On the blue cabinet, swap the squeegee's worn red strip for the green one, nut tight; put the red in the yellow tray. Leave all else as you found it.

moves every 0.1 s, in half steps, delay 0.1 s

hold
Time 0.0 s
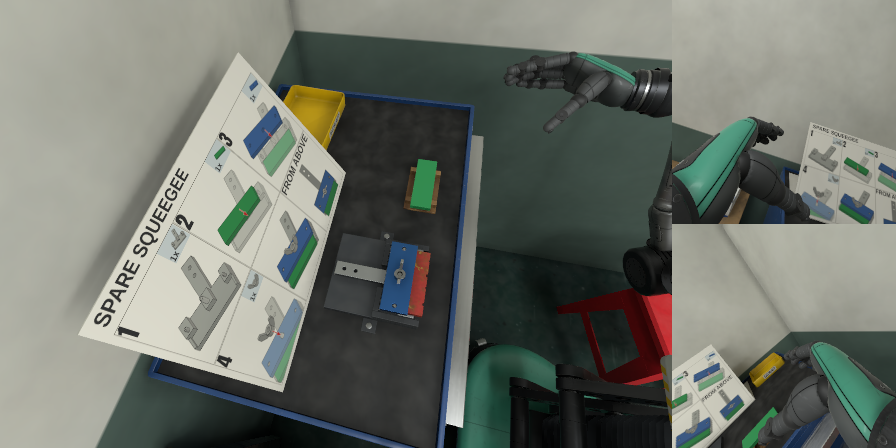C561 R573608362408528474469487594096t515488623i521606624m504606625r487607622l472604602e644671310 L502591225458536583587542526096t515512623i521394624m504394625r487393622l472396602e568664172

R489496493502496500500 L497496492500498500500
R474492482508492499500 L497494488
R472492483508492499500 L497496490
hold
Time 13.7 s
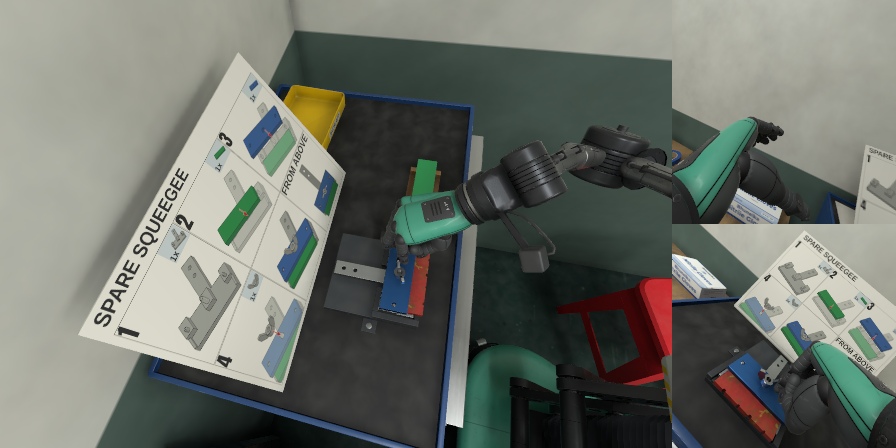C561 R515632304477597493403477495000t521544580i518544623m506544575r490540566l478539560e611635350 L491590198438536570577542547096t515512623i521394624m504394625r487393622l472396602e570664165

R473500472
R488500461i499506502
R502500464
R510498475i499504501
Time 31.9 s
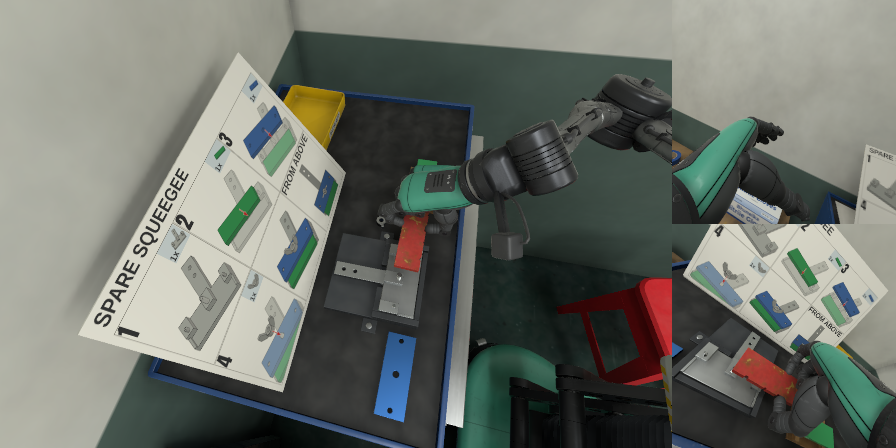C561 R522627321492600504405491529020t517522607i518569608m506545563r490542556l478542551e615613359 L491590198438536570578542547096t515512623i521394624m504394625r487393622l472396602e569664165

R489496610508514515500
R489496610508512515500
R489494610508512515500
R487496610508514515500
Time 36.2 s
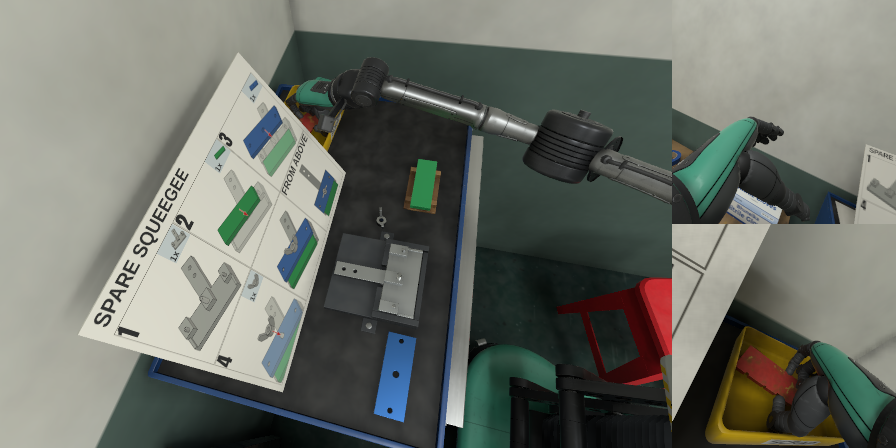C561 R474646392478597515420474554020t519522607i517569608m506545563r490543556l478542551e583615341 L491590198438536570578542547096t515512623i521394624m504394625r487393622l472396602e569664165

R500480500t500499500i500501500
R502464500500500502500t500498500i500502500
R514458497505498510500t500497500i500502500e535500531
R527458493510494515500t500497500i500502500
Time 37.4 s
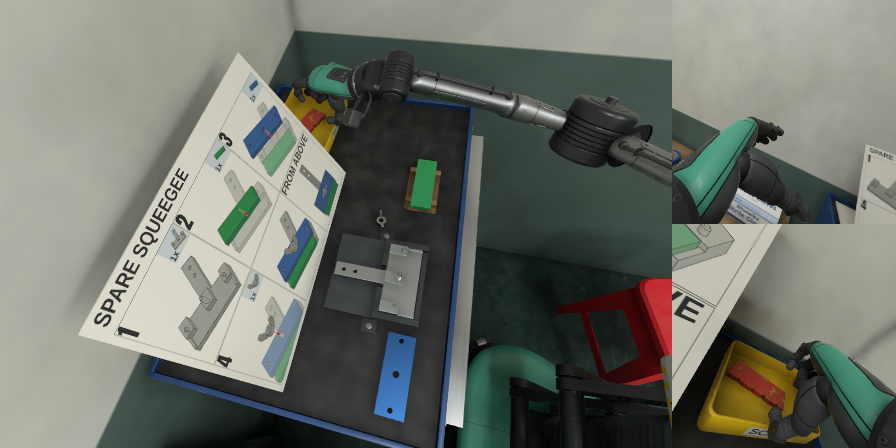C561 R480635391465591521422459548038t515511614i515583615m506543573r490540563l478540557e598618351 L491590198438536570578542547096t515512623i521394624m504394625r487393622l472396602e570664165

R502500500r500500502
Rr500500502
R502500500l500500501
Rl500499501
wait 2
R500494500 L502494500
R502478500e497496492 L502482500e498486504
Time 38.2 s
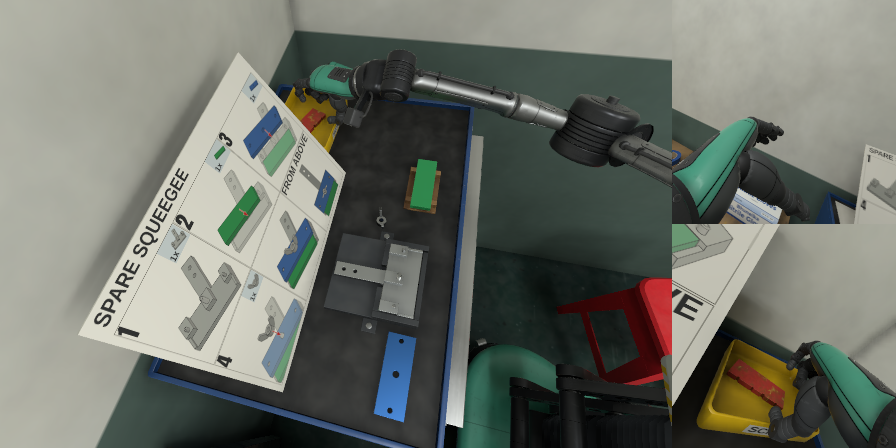C561 R480635391465591521422459548037t515511614i515583615m506543574r490540566l478539560e598618351 L491590198438536570578542547096t515512623i521394624m504394625r487393622l472396602e570664165

R502460500500500502500e494486484 L504464500500500502500e505468510
R502446500e492472479 L504450498e507452511
R502442500e490464477 L504444498e501446510
R502446500e490462479 L502448500e501448508
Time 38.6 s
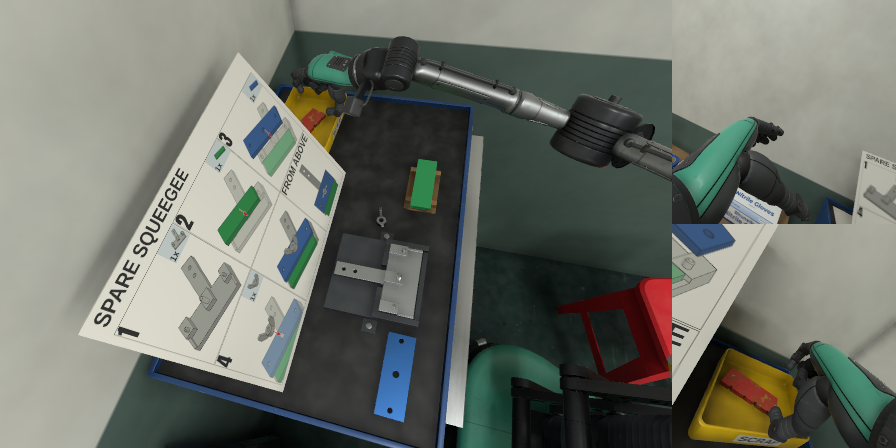C561 R480628391464591521422459548037t515511614i515583615m506543574r490540566l478539560e597615348 L491583197438535570577543547096t515512623i521394624m504394625r487393622l472396602e569658167

R500456500e494462482 L500456500e507454507
R498462500e494462482 L498460500e509456507
R498464500e494462484 L498462500e511456507
R500460500e494460484 L498460500e509456507
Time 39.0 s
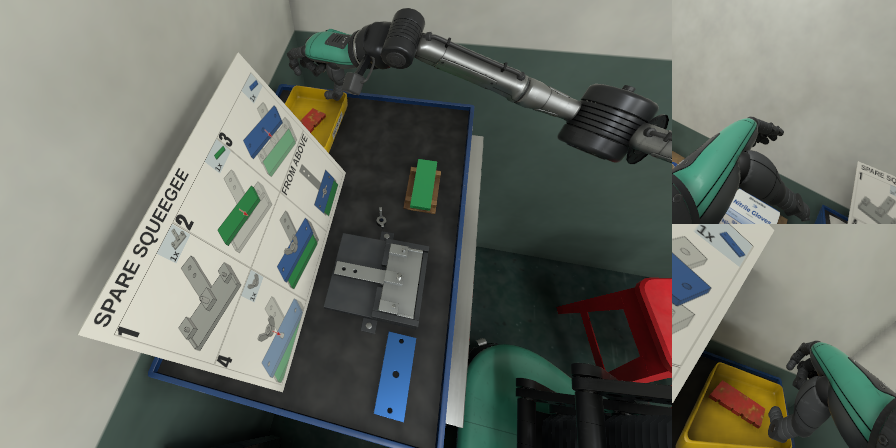C561 R480617391465591521422459548037t515511614i515583615m506543574r490540566l478539560e595606344 L492573197438535570577543547096t515512623i521394624m504394625r487393622l472396602e570647168

R500462500e494460482 L500462500e509458507
R500466502e492464483 L500464500e511460507
R500478500e494468480 L498476500500500498500e519466508
Re494484484 Le515480509
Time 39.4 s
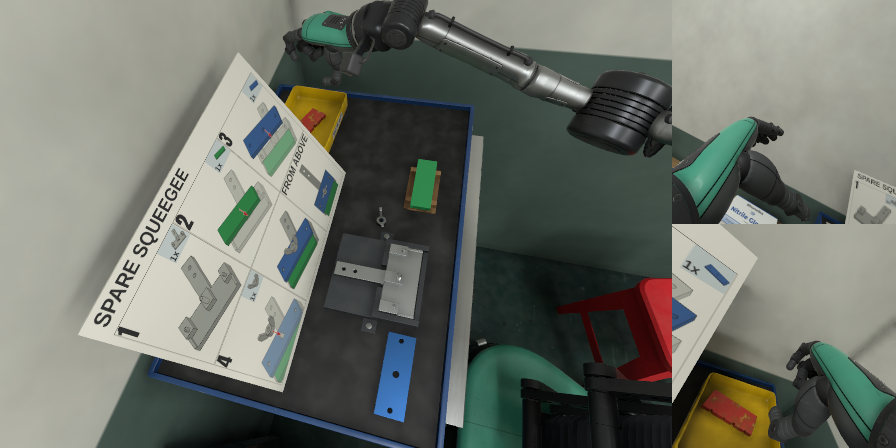C561 R480610391465591521422459548037t515511614i515583615m506543574r490540566l478539560e593598341 L491565197438535570577543547096t515512623i521394624m504394625r487393622l472396602e572639170

hold
R500506500
hold
hold
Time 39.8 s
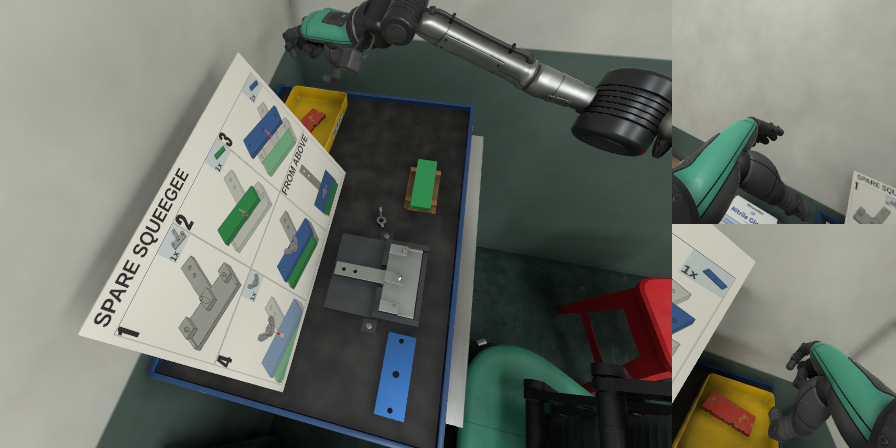C561 R480609391465591521422459548037t515511614i515583615m506543574r490540566l478539560e593596339 L491564197438536570578542547096t515512623i521394624m504394625r487393622l472396602e574636171

R515498490500498498500t500498503i500502503
R532500479500496498500
R549504465500494498500t500498502
R562506458500490498500
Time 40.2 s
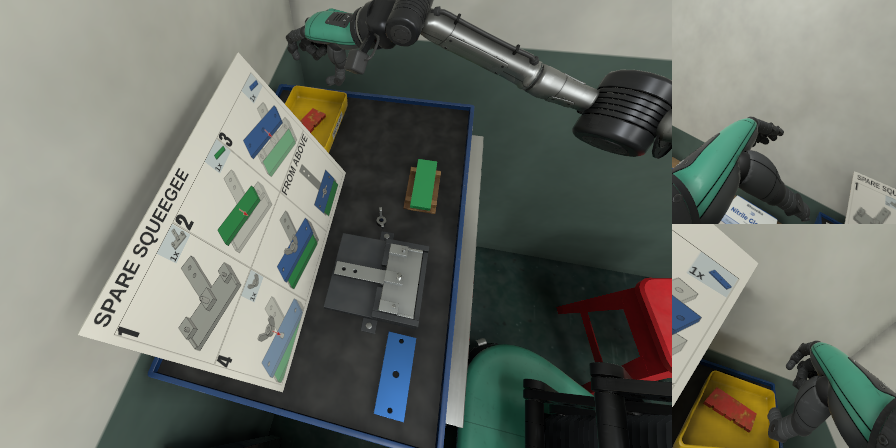C561 R483609389465591521421460547040t515509616i515585618m506543574r490540566l478539560e596599341 L491564197438536570578542547096t515512623i521394624m504394625r487393622l472396602e574636171

R577508446500488498500 L500498500
R588510437498486496500
R597514428498484496500
R601520426497484492500
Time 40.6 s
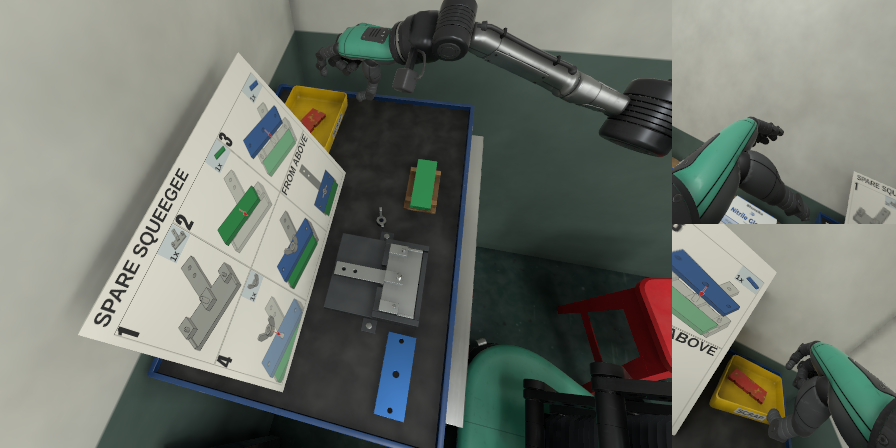C561 R498611378465592518418460541041t515508617i515585618m506543574r490540566l478539560e614608347 L491564198438536570578542547096t515512623i521394624m504394625r487393622l472396602e574636171

R599532426494484480500
R592542431489482469500
R580550438486482461500
R571552445486484459500
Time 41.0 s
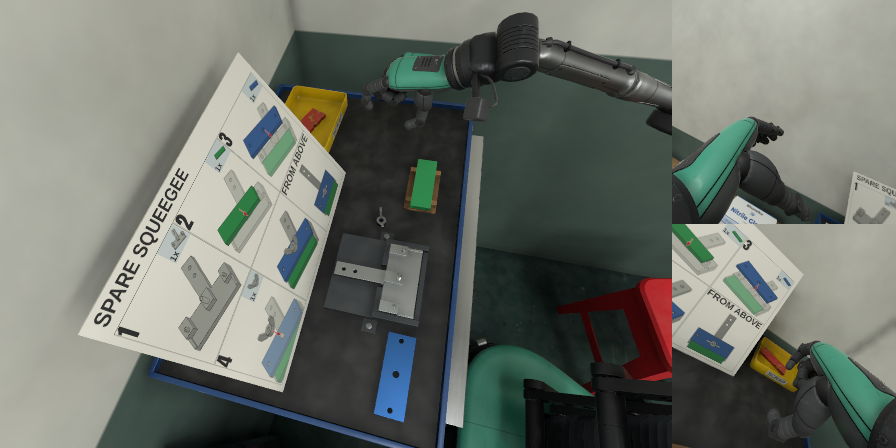C561 R520619362476597510409474531041t515508617i515585618m506543574r490540566l478539560e635607352 L491564197438536570578542547096t515512623i521394624m504394625r487393622l472396602e574636171

R558548454488488463500
R547542463489490469500
R530538477492494481500
R513534491
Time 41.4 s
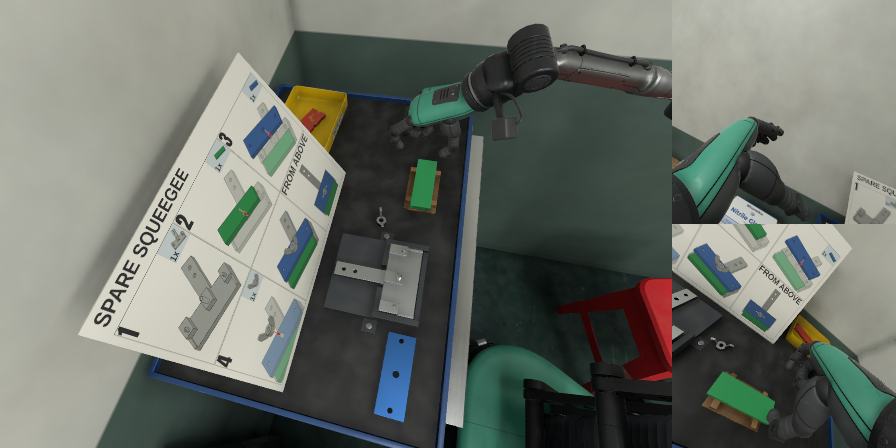C561 R532629352498600501403498525041t515508617i515585618m506543574r490540566l478539560e638605353 L491564197438536570578542547096t515512623i521394624m504394625r487393622l472396602e574636171

R504520498500498498500
hold
hold
hold
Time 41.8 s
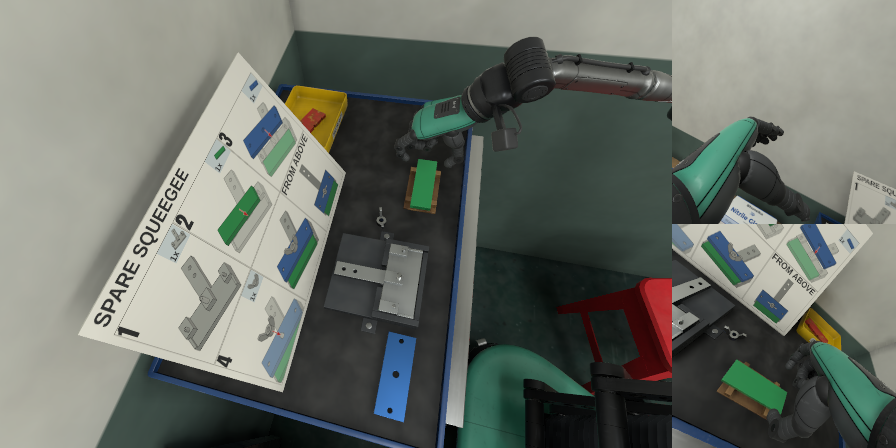C561 R533633352500600501403500524041t515508617i515585618m506543574r490540566l478539560e639606353 L491564197438536570578542547096t515512623i521394624m504394625r487393622l472396602e574636171

R500500500
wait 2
R498500498
hold
R500500500
hold
R502502500t500502497i500497496
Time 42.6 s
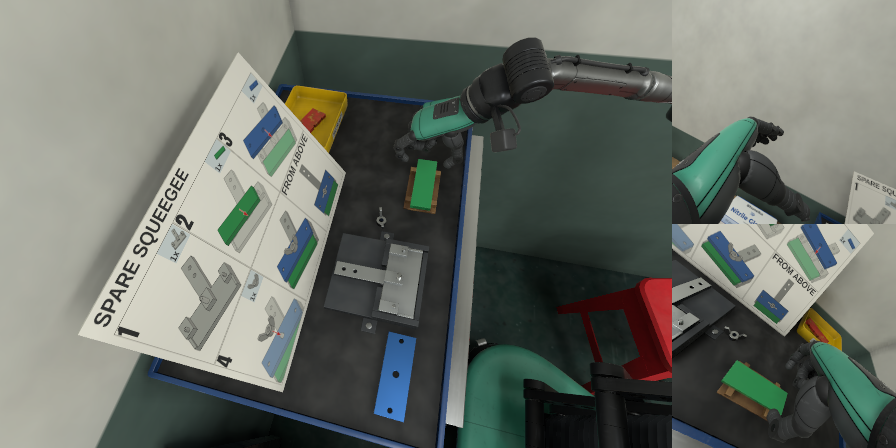C561 R532633352500600501403500524041t515508617i515585618m506543574r490540566l478539560e638606353 L491564197438536570578542547096t515512623i521394624m504394625r487393622l472396602e574636171

R502518500t500505492i500495492
R504536500
R506546497t501505494i501496494
R506546497498500500500t501504496i501495496
